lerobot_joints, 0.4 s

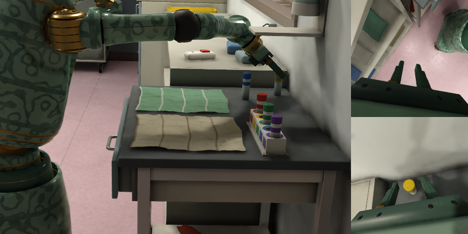R joints 112 20 -106 50 -142 69 53, 838 -282 861, 66 -33 -68, -45 -89 -1, 58. L joints 110 52 -68 137 -130 132 -53, 422 198 921, 17 0 -99, -99 0 -17, 30. Torso joints 151. Base. Camera -284 -1596 1258, 46 83 -32, 88 -48 3
{"right_j1.pos": 112.4, "right_j2.pos": 20.5, "right_j3.pos": -105.7, "right_j4.pos": 50.3, "right_j5.pos": -141.6, "right_j6.pos": 68.9, "right_j7.pos": 52.8, "right_grip.pos": 53, "left_j1.pos": 110.0, "left_j2.pos": 52.1, "left_j3.pos": -68.0, "left_j4.pos": 137.0, "left_j5.pos": -130.3, "left_j6.pos": 131.8, "left_j7.pos": -53.4, "left_grip.pos": 27, "t1.pos": 151.5, "forward.pos": 0.0, "left.pos": 0.0, "turn_left.pos": 0.0}

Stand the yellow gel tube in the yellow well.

{"right_j1.pos": 112.2, "right_j2.pos": 20.4, "right_j3.pos": -105.7, "right_j4.pos": 50.1, "right_j5.pos": -141.6, "right_j6.pos": 68.5, "right_j7.pos": 52.9, "right_grip.pos": 22, "left_j1.pos": 109.9, "left_j2.pos": 52.1, "left_j3.pos": -68.0, "left_j4.pos": 136.9, "left_j5.pos": -130.3, "left_j6.pos": 131.7, "left_j7.pos": -53.4, "left_grip.pos": 27, "t1.pos": 151.5, "forward.pos": 0.0, "left.pos": 0.0, "turn_left.pos": 0.0}
